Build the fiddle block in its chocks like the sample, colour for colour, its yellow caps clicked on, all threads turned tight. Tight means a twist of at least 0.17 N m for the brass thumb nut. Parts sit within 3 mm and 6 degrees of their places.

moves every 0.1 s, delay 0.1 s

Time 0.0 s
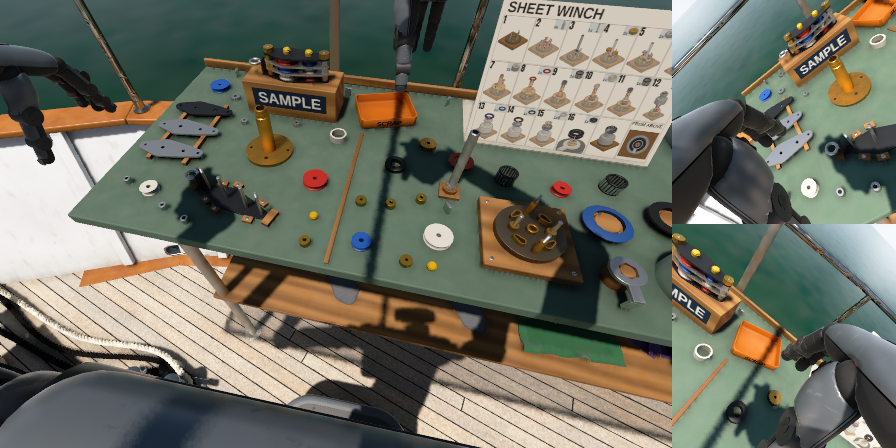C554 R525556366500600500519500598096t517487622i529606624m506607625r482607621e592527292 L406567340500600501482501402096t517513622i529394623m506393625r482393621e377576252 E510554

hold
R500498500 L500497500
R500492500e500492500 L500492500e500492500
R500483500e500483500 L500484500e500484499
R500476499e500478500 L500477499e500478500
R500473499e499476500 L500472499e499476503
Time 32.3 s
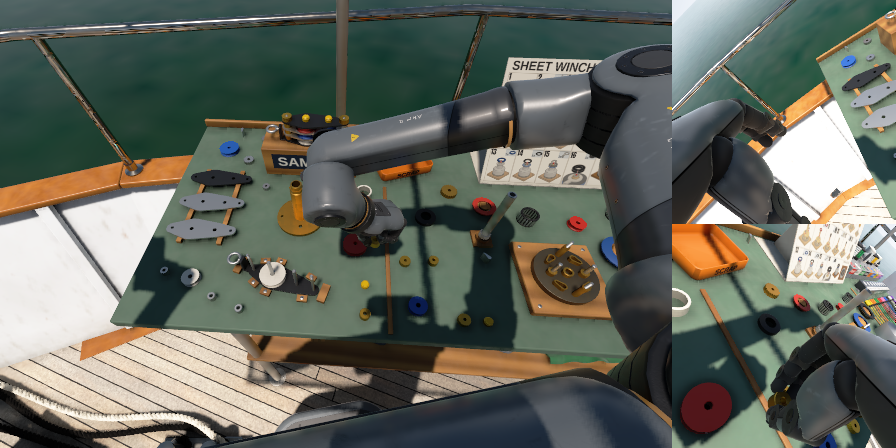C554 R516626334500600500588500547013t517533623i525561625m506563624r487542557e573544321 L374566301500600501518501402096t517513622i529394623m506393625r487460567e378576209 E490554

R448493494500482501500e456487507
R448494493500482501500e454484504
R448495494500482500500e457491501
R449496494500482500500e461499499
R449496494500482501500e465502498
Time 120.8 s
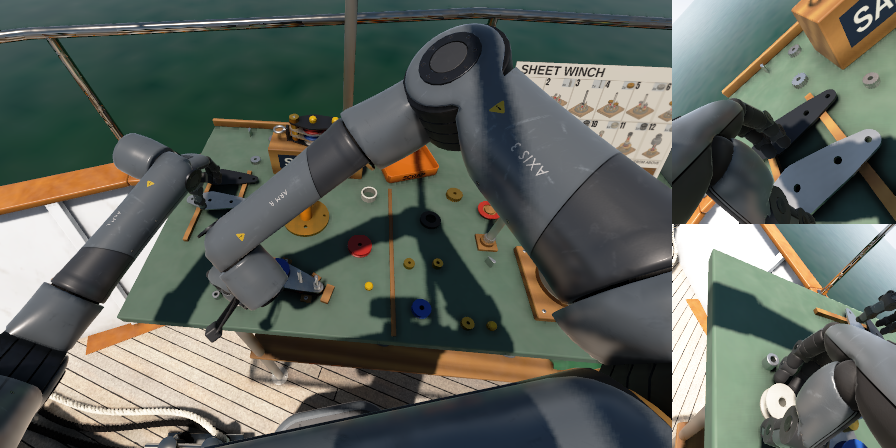C554 R448647313500600500424500565035t517521624i526572625m506572625r487540566e529541321 L422638377500600500491500400068t517496624i527411625m506411625r487460567e402598265 E490554

Rt500499500i500495500m500500499
Rt500501500i500499500m500499500
Rt501509498i500498499m500496499r500500499
Rt501517497i500495499m500492498r500500497
R500499500t501514497m500493498
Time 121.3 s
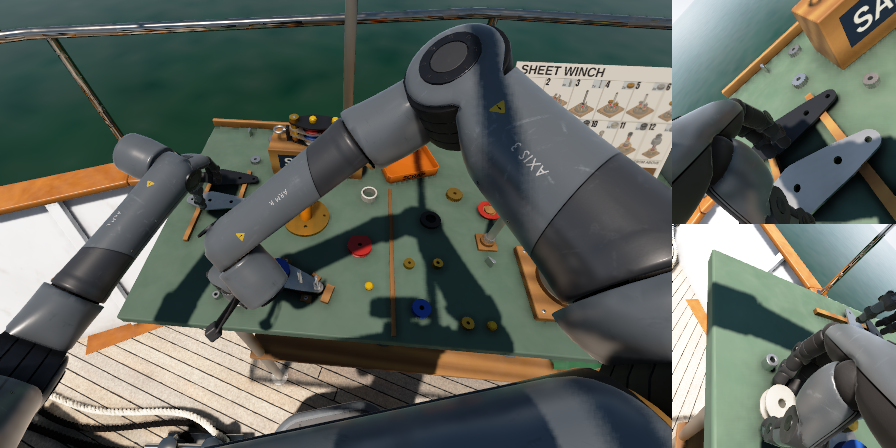C554 R448647313500600500424500565031t517522624i526569625m506570625r487540566e529541321 L422638377500600500491500400068t517496624i527411625m506411625r487460567e402598265 E490554

R500491500t501514497i499493498m500492497r500500497
R501481500500501500500r500500497
R505468500500505500500r500500497
R509460501500509500500t501515497m500492498r500500497
R512462502500513500500r500500497
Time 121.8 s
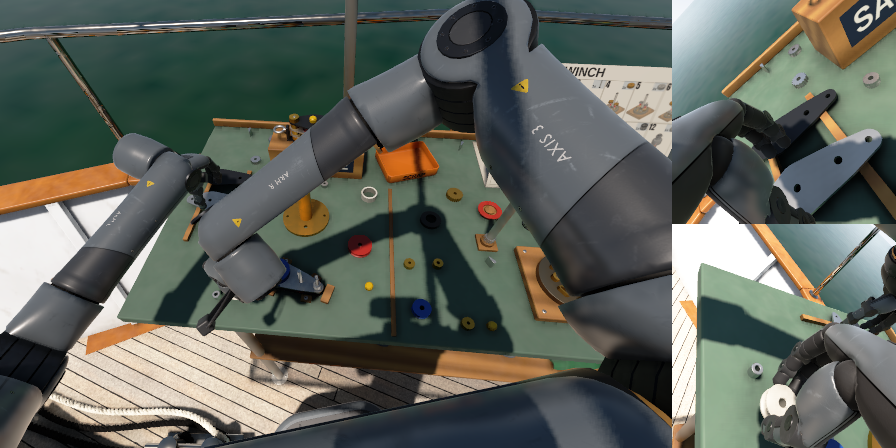C554 R449637313500600500427500569030t517523624i525568624m506570624r487540561e531535321 L422638377500600500491500400068t517496624i527411625m506411625r487460567e402598265 E490554

R516471504500517499500t501518495i499492498m500491497
R517481504499519499500t501519495m500490497r500501498
R517488505500519500500
R517493504500518500500r500501499
R517495504500519500500r500501499
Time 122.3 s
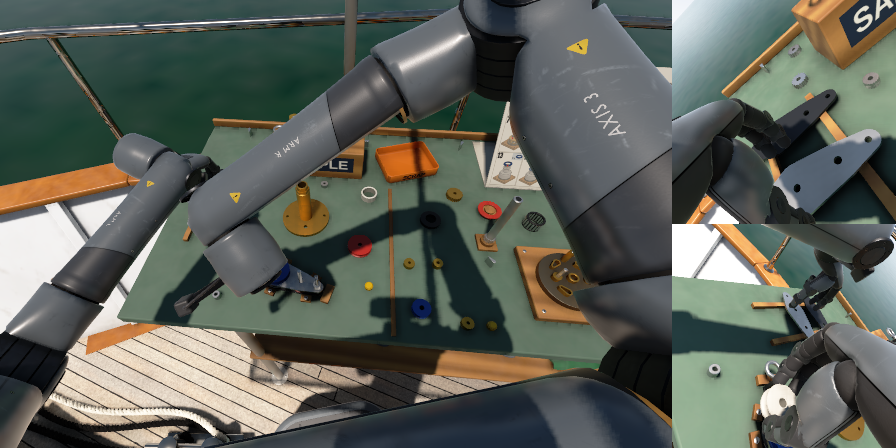C554 R458625315500600500453500588029t516523623i525568624m506570625r487541557e537526321 L422638377500600500491500400068t517496624i527411625m506411625r487460567e402598265 E490554

R517497504500519499500
R517499504500519499500
R517500504500519500500
R517500504500519500500
R518500504500519499500
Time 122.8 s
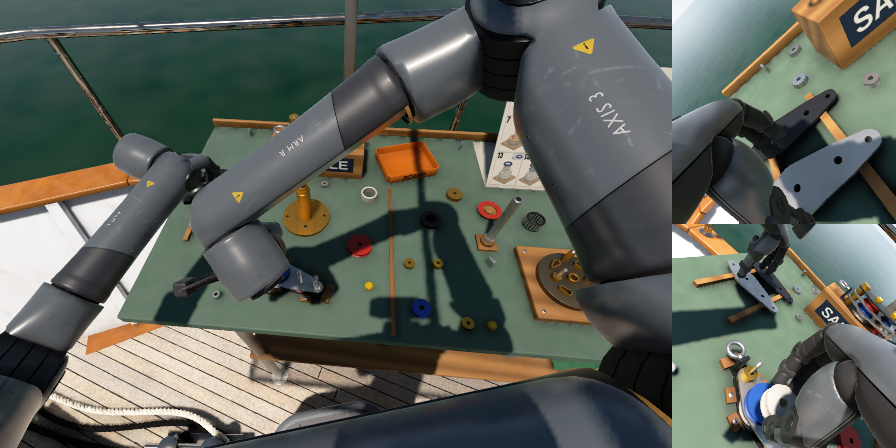C554 R467624318500600500486500599029t516523623i525568624m506570625r487542557e538527321 L422638377500600500491500400068t517496624i527411625m506411625r487460567e402598265 E490554

R517499504500519499500
R517499504500519500500
R517499505500519500500
R517499504500518500500
R515499504500516499500
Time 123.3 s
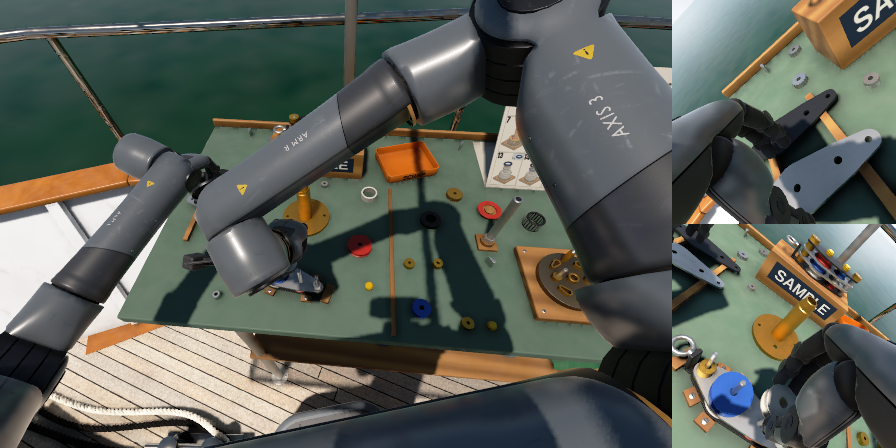C554 R476624320500600500522500598029t516523623i525568624m506570625r487542557e540528322 L422638377500600500491500400068t517496624i527411625m506411625r487460567e402598265 E490554

R510506503500511499500t503518495r500501500
R505512501500506500500
R502510500500503500500
hold
hold
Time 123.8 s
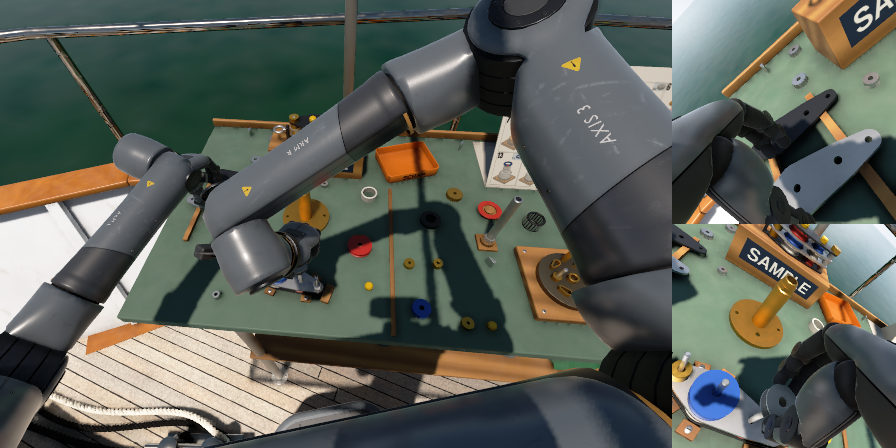C554 R480627321500600500536500593029t517523623i525568624m506570625r486543557e540531322 L422638377500600500491500400068t517496624i527411625m506411625r487460567e402598265 E490554

hold
R500501499
R500503499 L500501500
R499505499 L500502500
R499506499 L501503500
R499506499 L501503500
R500505499 L501503500
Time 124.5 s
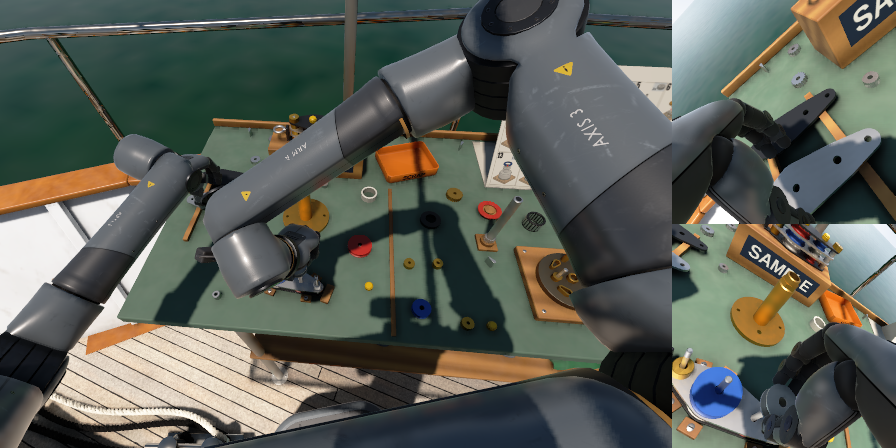C554 R480629321500600500536500593029t517523623i525568624m506570625r486543557e539533322 L422639377500600500491500400068t517496624i527411625m506411625r487460567e402598265 E490554

R502505500 L501504500
R502506501 L501505500
R501506501 L501505500
Rt501518496m500489496 L501505500
R500501500501500500500 L500505500
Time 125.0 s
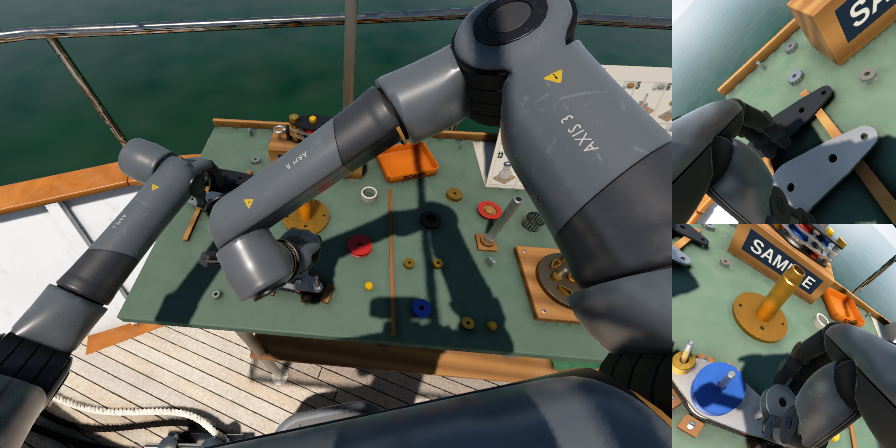C554 R480632321500600500536500593029t517523623i525568624m506570625r486543557e538535322 L422641377500600500491500400068t517496624i527411625m506411625r487460567e403599265 E490554

L500505500
L500505500
L500505500
L500505500
L500505500
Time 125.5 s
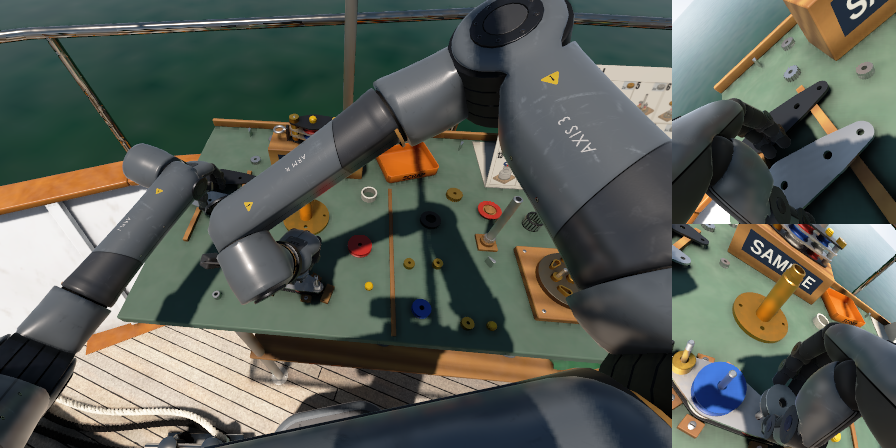C554 R480632321500600500536500593029t517523623i525568624m506569624r486543557e538535322 L422644377500600500491500400068t517496624i527411625m506411625r487460567e404600265 E490554

L500505500
L500505500
L500505499
L500504499
L500502500
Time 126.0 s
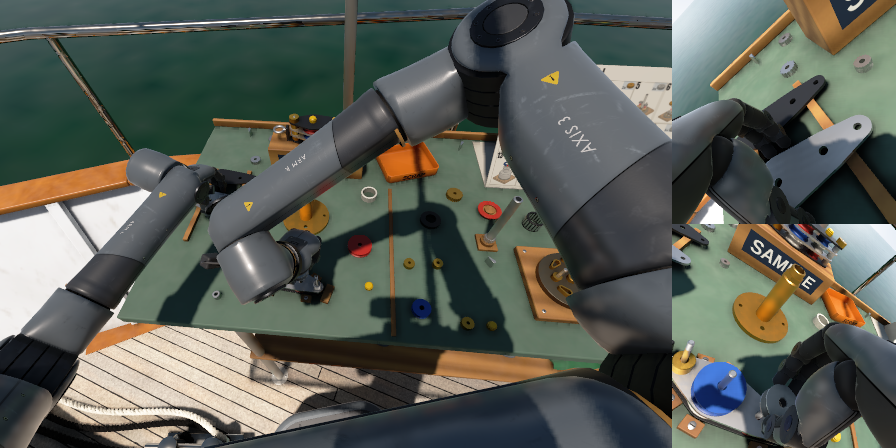C554 R480632321500600500536500593029t517523623i525568624m506569624r486543557e538535322 L422646377500600500491500400068t517496624i527411625m506411625r487460567e404600264 E490554

hold
hold
R500506500 L500499500t500497500i500504500m500504500
R500512500 L500497500t500496500i500505500m500505500
R499517500 Lt500496500i500505500m500505500
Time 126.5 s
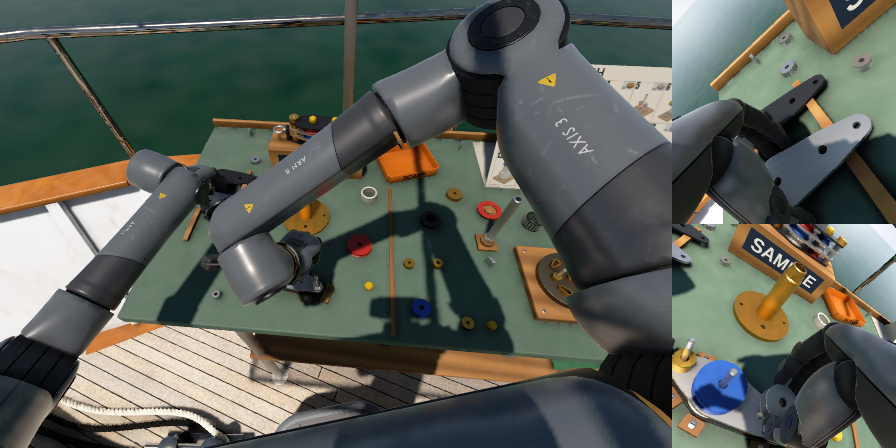C554 R480634321500600500536500593029t517523623i525568624m506569624r486543557e538535323 L422646377500600500491500400065t517494624i527413625m506413625r487460567e404600264 E490554

R499518500 Lt500496500i500505500m500505500
R500516499 Lt500496500i500505500m500505500
R500511500 Lt500496500i500505500m500505500
R500506499 Lt500501500i500505500m500499500
L500499500i500505500m500499500
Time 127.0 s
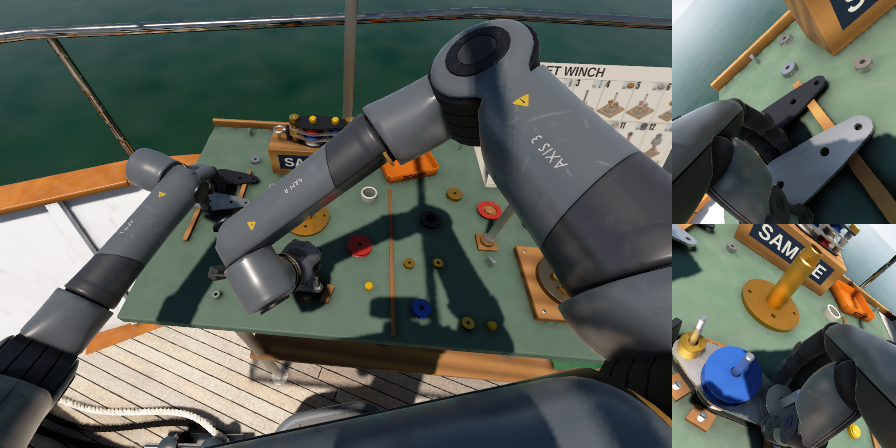C554 R480642321500600500536500593029t517523623i525568624m506569624r486543557e535541322 L422646377500600500491500400055t517491624i527421625m506418625r487460567e404600264 E490554

Lt500493500i500502500m500504499r500500499
R500499500 Lt501484499i500504500m500508499r500500497
Lt501478498i500507499m500509498
Lt501481498r500500497
Lt501480497i499510498m500511498r500500497
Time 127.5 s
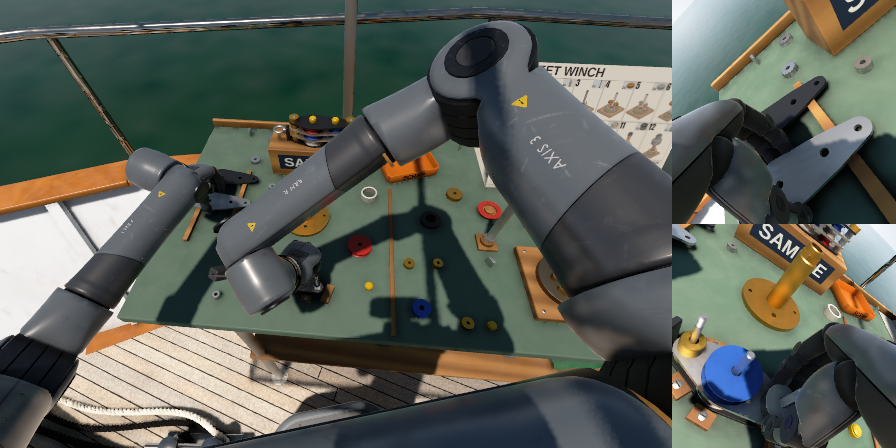C554 R480642321500600500536500593029t517523623i525568624m506569624r486543557e535541322 L422646377500600500491500400052t517489624i526422625m506419625r487460564e404600265 E490554

Lr500500497
Lr500500497
hold
Lr500499497
hold
hold
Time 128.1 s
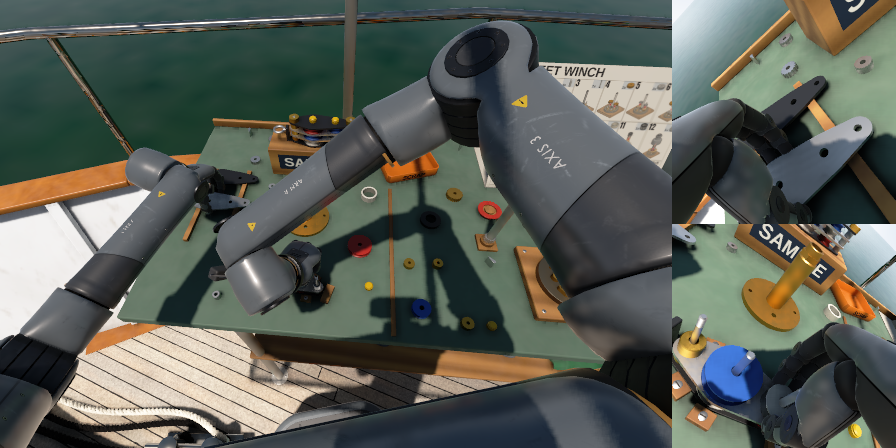C554 R480642321500600500536500593029t517523623i525568624m506569624r486543557e535541322 L422646377500600500491500400052t517489624i526422624m506419624r487459559e404600264 E490554

L501499500r500499499
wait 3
Rt500509498i500496499m500495498
Rt500499500i500499500m500499500
Ri500501500m500501500
Rt500499500i500502500m500502500
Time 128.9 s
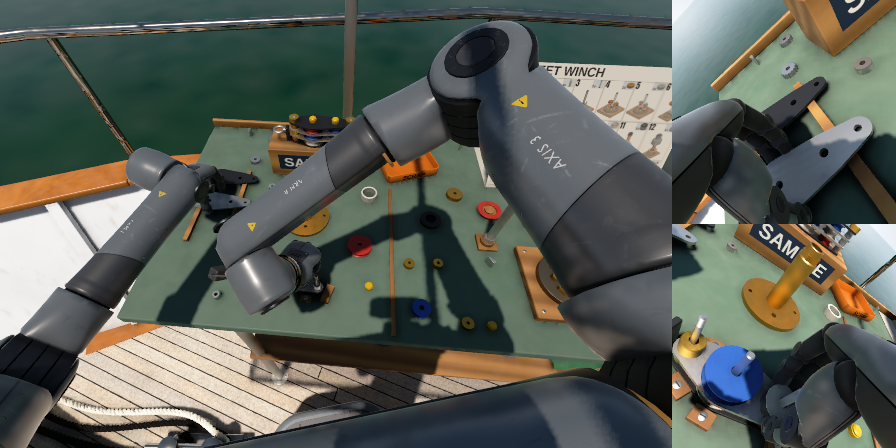C554 R480642321500600500536500593031t517522623i525569624m506570625r486543557e535541322 L423646377500600500491500400052t517489624i526422624m506419624r487458557e404600265 E490554

Rt500499500i500503500m500502500
Rt500498500i500503500m500503500
Rt500494500i501507500m500507500r500499504
Rm500506500r500499505
Rr500499505
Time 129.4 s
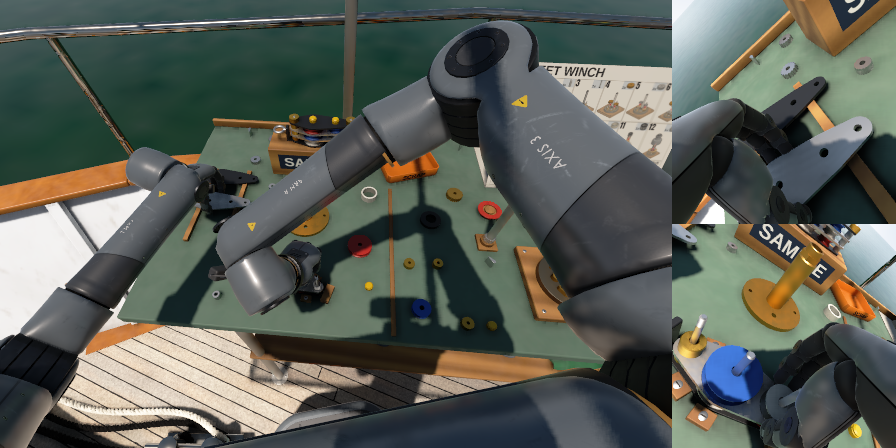C554 R480642321500600500536500593042t517517624i526575624m506577625r487542559e535541322 L423646377500600500491500400052t517489624i526422624m506419624r487458557e404600265 E490554

Rt500499500i500502500r500499505
Rr500499505
hold
hold
hold
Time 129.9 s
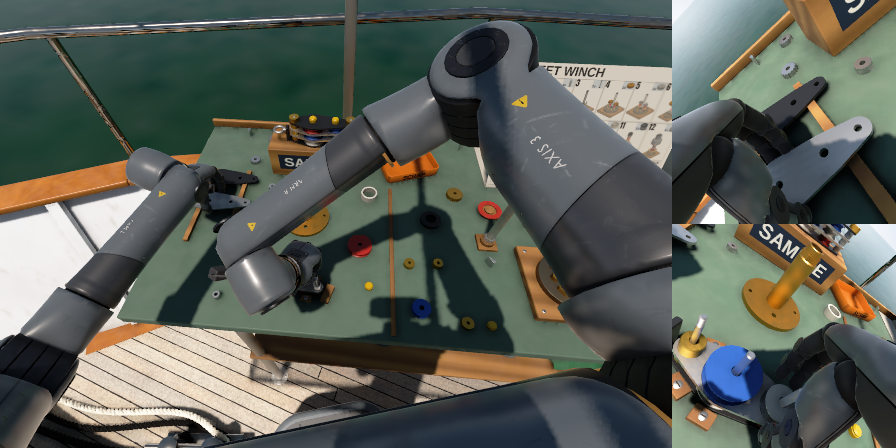C554 R480642321500600500536500593047t517515624i526578624m506579625r487541566e535541322 L423646377500600500491500400052t517489624i526422624m506419624r487458557e404600265 E490554

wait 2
R500495500 L500495500
R500485500 L500487500
R502473501t500505500i500496500m500495500 L504477496
R506462502500502500500 L510469490500501500500t503480498r500499499
R516463508500505500500t500505500i500496500m500495500 L519469481500503500500
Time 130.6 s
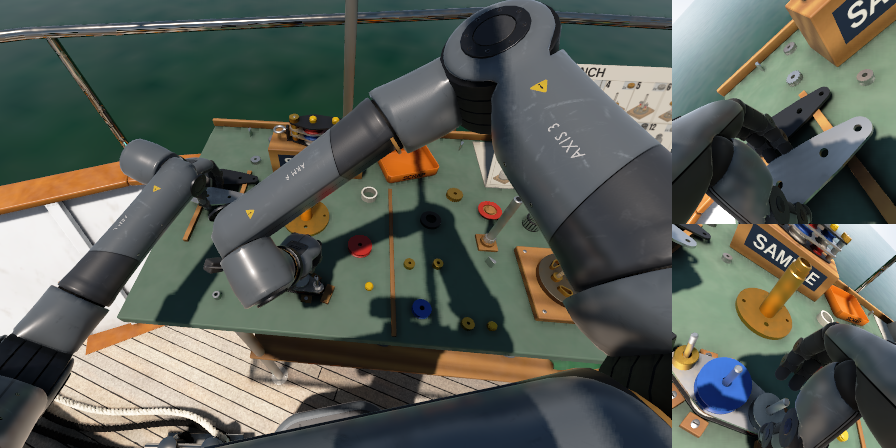C554 R481634321500600500537500593042t517517624i526576624m506576625r487541566e537537322 L424639376500600500491500400052t517489624i526422624m506419624r487458557e403599264 E490554

R531475517500510500500t500504500i500496500m500495500 L529474473500505500500
R542488523499515500500t500504500i500496500 L534481467500506500500e492504483
R547497525499517500500t500502499i500499500m500498499 L537485464499506499500
R549503522500517499500t501508499i500497500m500496499r500500499 L538488462499506499500
R550507518500517499500t500501500i500501500m500499500r500500501 L538488462499507500500
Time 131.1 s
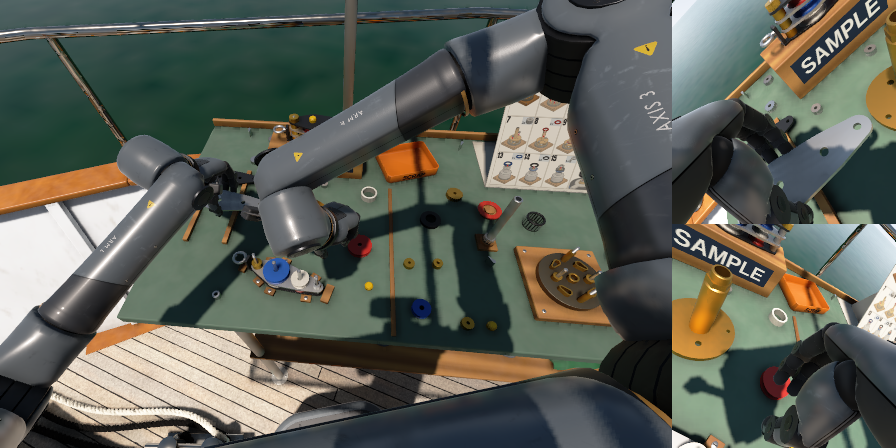C554 R499624331500600500557500582031t517523623i526571624m506570624r487541566e555528322 L439627360500600501482501402052t518489624i526422624m506420624r486457556e399601257 E490554

R551510513500517500500t500506499i500497499m500497499r500500499 L537489462499507500500t500480497
R551512509500517500500t500498500i500499500m500502500r500500501 L538492462499506499500
R551513505501517499500t500497501i500500501m500502501 L539495462500506499500
R551513501500516499500i500501501m500502501 L538498462500507500500
R552511497500516500500 L536499462499507500500
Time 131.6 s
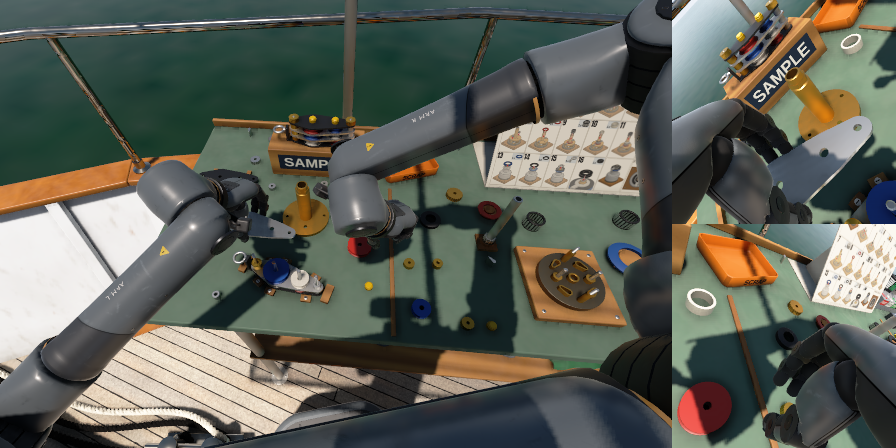C554 R527630336500600500580500560029t517524623i526570625m506570625r487541567e574529318 L459622339501600502471502404052t517489623i526422624m506420625r486457556e400605249 E490554

R552510494500517500500 L534499465499506499500
R550509492500516499500e528499484 L527503473499504499500
R546509492500514499500 L515511485500502500500
R533512494500511500500 L504514495500501500500
R516517496 L500508499
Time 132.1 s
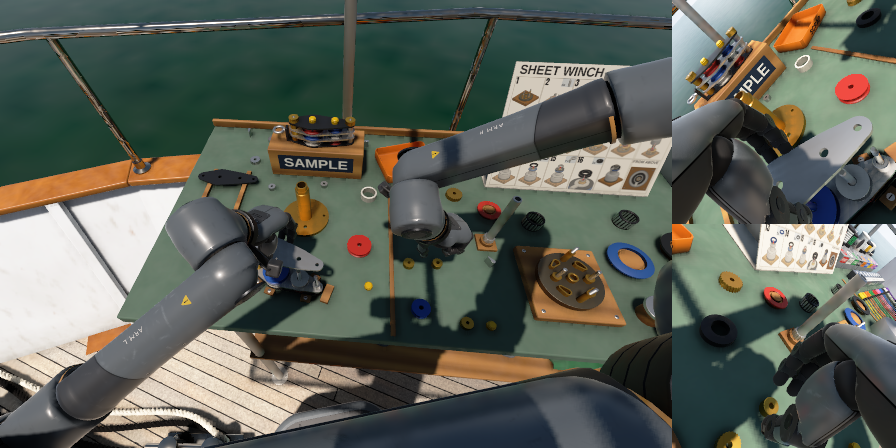C554 R553636333500600500593500536031t517523624i526570625m506570625r487541567e590530310 L472624326501600502464502407052t517489623i526422624m506420625r486457556e402609244 E490554

R504514499 L499502500
R499507500500500499500
hold
hold
hold
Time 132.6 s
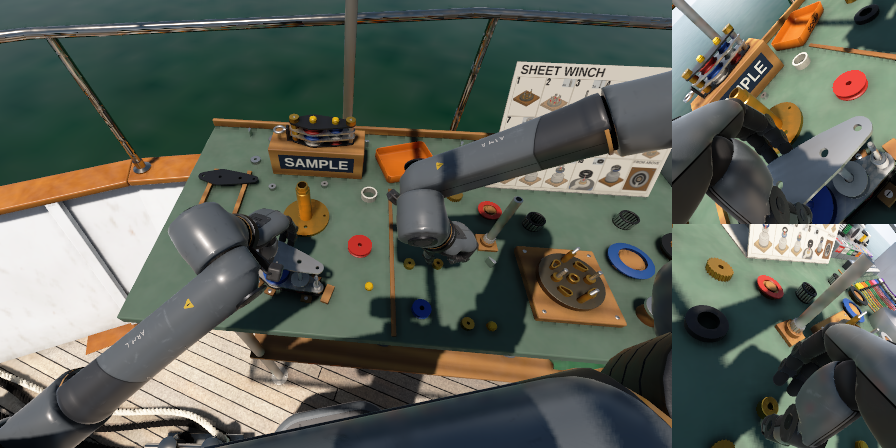C554 R555641332500600500594500533031t517523624i526570625m506570625r487541567e592533310 L472626326501600501464502407052t517489623i526422624m506420625r486457556e403609242 E490554

R502504500 L500503496500500501500
R503509501 L499507494
R502512500 L499508494500500501500
R500512500 L500506496
R500510500 L500505499499500501500
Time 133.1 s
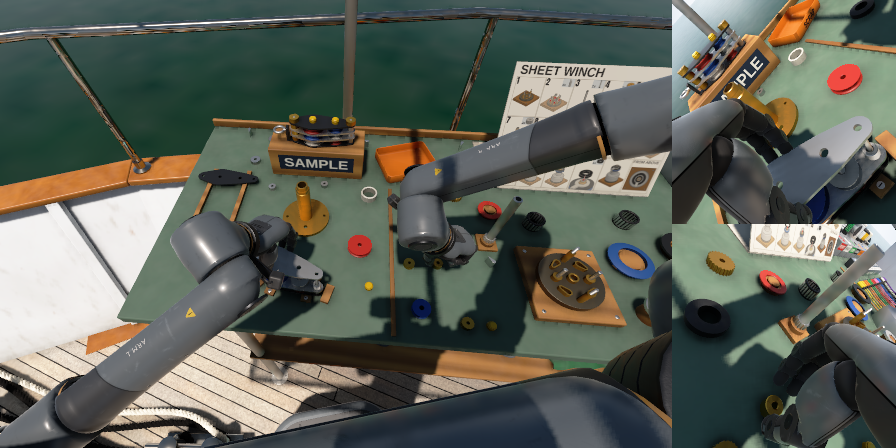C554 R556645332500600500594500533031t517523624i526570625m506570625r487541567e591534311 L471628324500600501464501407052t517489623i526422624m506420625r486457556e402609240 E490554

R500507500 L499505501
R500504500 L499505501
L499505501
L500505500
L500504499
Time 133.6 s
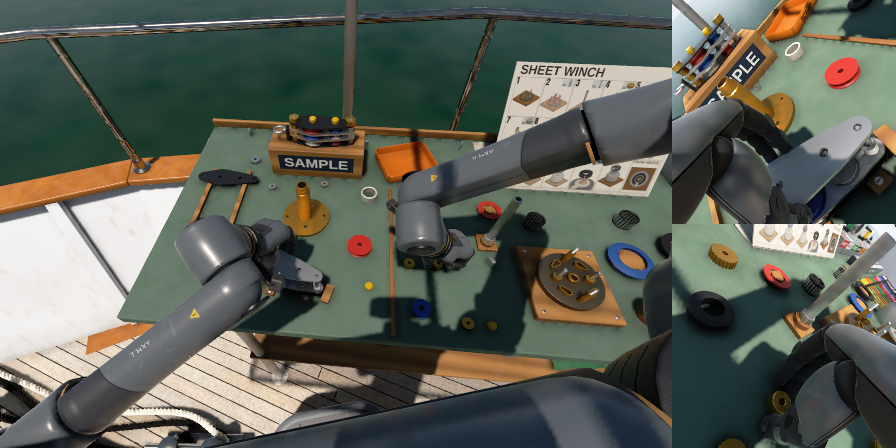C554 R556647332500600500594500533031t517523624i526570625m506570625r487541567e590537312 L471631324499600500464500407052t517489623i526422624m506420625r486457556e402609240 E490554

hold
L500501500
hold
hold
Rt500505500i500497500m500497500 L500506500
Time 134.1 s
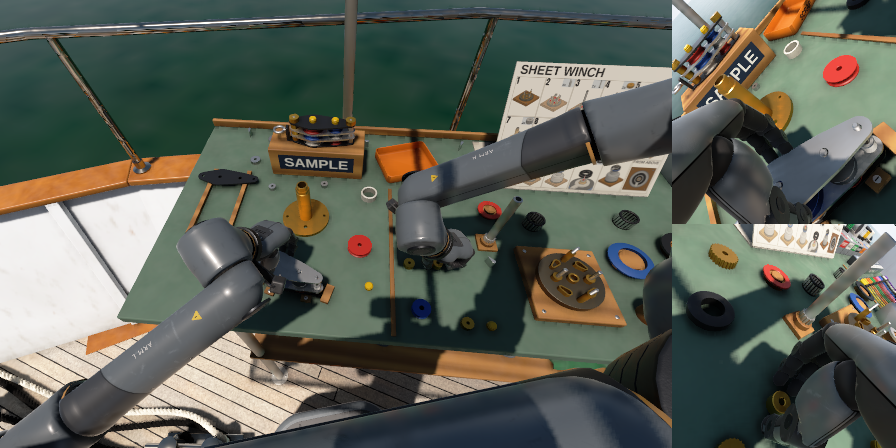C554 R556647332500600500594500533031t517523624i526570625m506570625r487541567e590537312 L471632324499600500464500407052t517489623i526422624m506420625r486457556e402609239 E490554

Rt500507500i499494500m500495500 L500513500
Rm500495500 L500515499
Rt500505500i499494500m500495500 L501513499501501500500
Rt500505500i499494500m500495500 L501507499
Rt500505500i499494500m500495500
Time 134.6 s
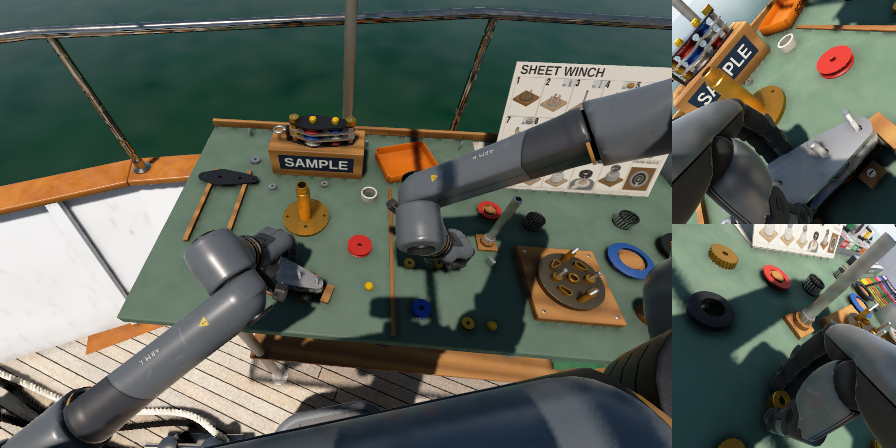C554 R556647332500600500594500533017t517530624i525563625m506564625r487541567e590537312 L472638324499600501463501407052t517489623i526422624m506420625r486457556e403610237 E490554

Rt500504499i500497499m500498499
Rt501512496i500495498m500496498r500500498 L500501500
Rt502518494i499492497m500493497r500500497
Rt502519493i499491496m500492496r500500497
Rt502519493i499489496m500491496r500500497
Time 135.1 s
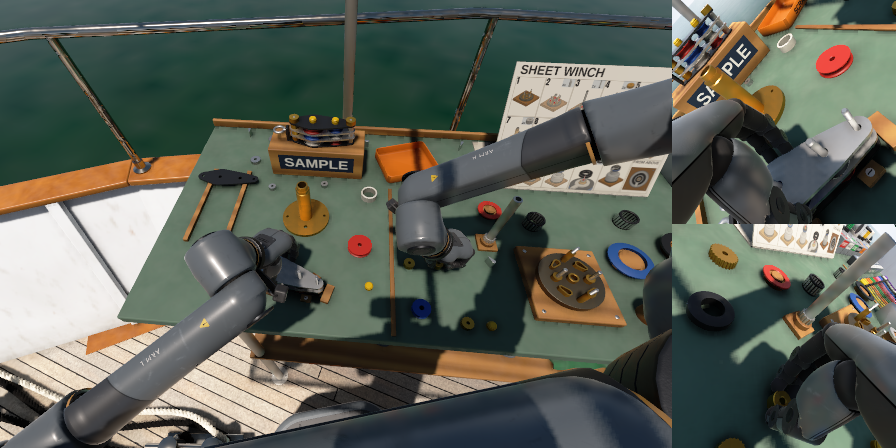C554 R556647332500600500594500533013t517532624i525562625m506562625r487541565e590537312 L471638324499600501463501407052t517489623i526422624m506420625r486457556e403610237 E490554

Rt502518494r500500497
Ri499489497r500500497
Rr500500497
hold
Rr500501497
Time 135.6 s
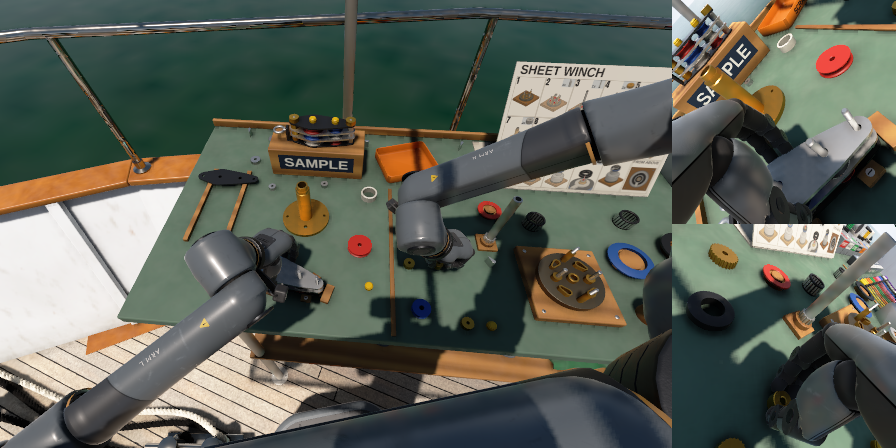C554 R556647332500600500594500533013t516532623i525562625m506562624r487541560e590537312 L471638324499600501463501407052t517489623i526422624m506420625r486457556e403610237 E490554

Lt502485499i500506500m500508499
Lt501495500i500502500m500503500
Rt503519494r500501499 Lt500501500i500499500m500499500
Lt500501500m500499500
Lt500501500i500498500m500498500
Lt500502500i500498500m500498500
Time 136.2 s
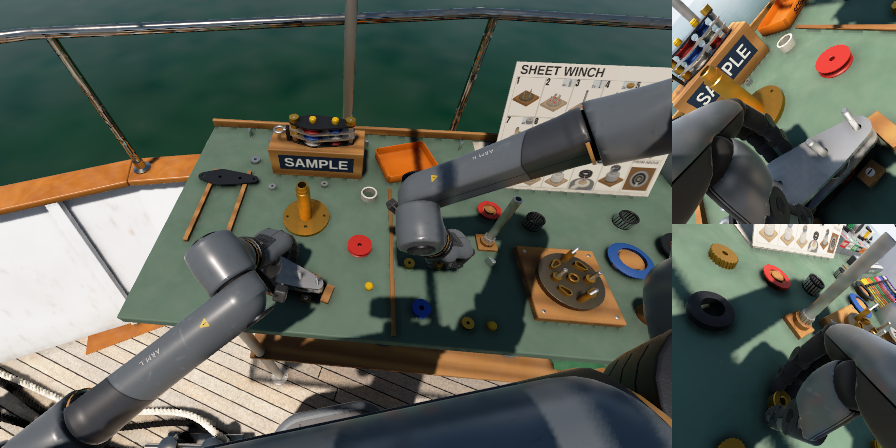C554 R556647332500600500594500533013t517532623i525562625m506562624r486542557e590537312 L472638324499600501463501407055t517491623i526421625m506418625r486457556e403610237 E490554

Lt500505500i501493500m500495500r500501502
Lt500505500i501492500m500494500r500501505
Lt500503500r500501505
Li500497500r500501505
Lr500501505
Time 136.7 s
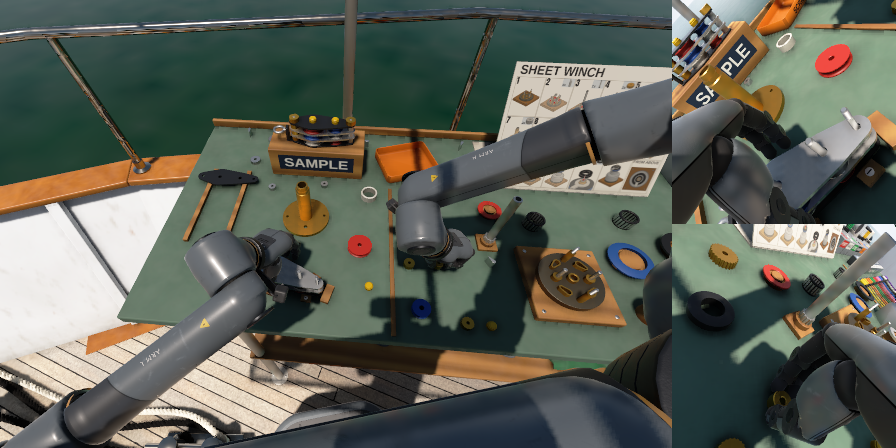C554 R556647332500600500594500533013t517532624i525562625m506562624r486543557e590537312 L471638324499600501463501407068t517496624i527412625m506411625r487458562e403610237 E490554

Lt500499500r500501504
Lr500501503
hold
L500498500
L500491500
L500481500t500497500i500503500m500503500
